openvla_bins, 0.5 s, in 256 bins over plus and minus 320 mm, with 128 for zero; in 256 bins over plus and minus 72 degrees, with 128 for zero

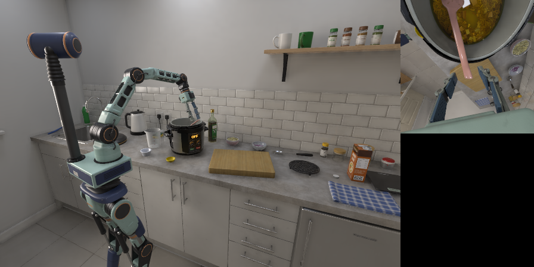R -37 -115 1426, 35 93 8, 56 -27 78, 62. Base. Camera 653, -2 -95 -33

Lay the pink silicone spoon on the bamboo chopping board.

128 130 128 128 128 128 108 128 128 128
